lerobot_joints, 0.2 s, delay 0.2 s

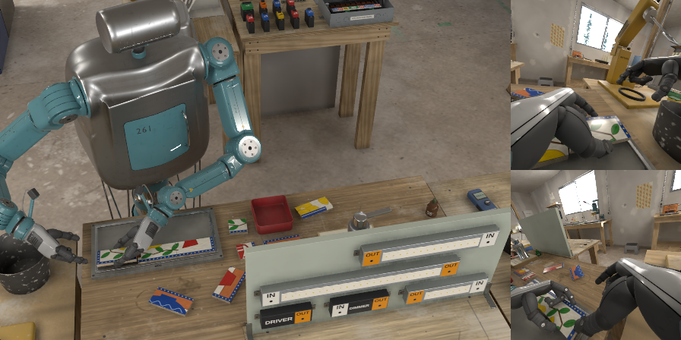R joints -28 42 37 120 96 -59 11, 360 -345 114, 7 76 -64, 100 -10 0, 50, tips 15 2 124, 15 91 126, 6 43 74. L joints 47 2 -84 88 5 -27 101, 363 -248 37, -24 -80 -55, -93 35 -10, 32, tips 15 -15 124, 15 -79 125, 6 -45 63. Torso joints 283. Base. Camera 1553 -500 1381, -64 38 -67, 52 86 -1
{"right_j1.pos": -27.5, "right_j2.pos": 41.7, "right_j3.pos": 37.1, "right_j4.pos": 120.2, "right_j5.pos": 96.0, "right_j6.pos": -58.7, "right_j7.pos": 11.5, "right_grip.pos": 52, "right_thumb_x.pos": 15.0, "right_thumb_y.pos": 2.0, "right_thumb_z.pos": 124.5, "right_index_x.pos": 15.2, "right_index_y.pos": 91.4, "right_index_z.pos": 125.6, "right_middle_x.pos": 6.0, "right_middle_y.pos": 43.4, "right_middle_z.pos": 74.0, "left_j1.pos": 47.1, "left_j2.pos": 2.5, "left_j3.pos": -84.5, "left_j4.pos": 87.6, "left_j5.pos": 5.0, "left_j6.pos": -27.1, "left_j7.pos": 100.5, "left_grip.pos": 33, "left_thumb_x.pos": 14.8, "left_thumb_y.pos": -15.0, "left_thumb_z.pos": 124.3, "left_index_x.pos": 14.5, "left_index_y.pos": -78.6, "left_index_z.pos": 125.2, "left_middle_x.pos": 6.1, "left_middle_y.pos": -44.8, "left_middle_z.pos": 63.0, "t1.pos": 283.0, "forward.pos": 0.0, "left.pos": 0.0, "turn_left.pos": 0.0}

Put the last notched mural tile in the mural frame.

{"right_j1.pos": -27.5, "right_j2.pos": 41.7, "right_j3.pos": 37.1, "right_j4.pos": 120.2, "right_j5.pos": 96.0, "right_j6.pos": -58.7, "right_j7.pos": 11.5, "right_grip.pos": 53, "right_thumb_x.pos": 15.2, "right_thumb_y.pos": 1.3, "right_thumb_z.pos": 124.3, "right_index_x.pos": 15.2, "right_index_y.pos": 92.1, "right_index_z.pos": 125.5, "right_middle_x.pos": 6.0, "right_middle_y.pos": 43.2, "right_middle_z.pos": 73.8, "left_j1.pos": 46.3, "left_j2.pos": 3.0, "left_j3.pos": -84.4, "left_j4.pos": 86.8, "left_j5.pos": 4.6, "left_j6.pos": -25.7, "left_j7.pos": 100.2, "left_grip.pos": 17, "left_thumb_x.pos": 16.8, "left_thumb_y.pos": -36.9, "left_thumb_z.pos": 120.4, "left_index_x.pos": 17.8, "left_index_y.pos": -57.3, "left_index_z.pos": 121.3, "left_middle_x.pos": 6.1, "left_middle_y.pos": -44.9, "left_middle_z.pos": 62.9, "t1.pos": 283.1, "forward.pos": 0.0, "left.pos": 0.1, "turn_left.pos": 0.0}
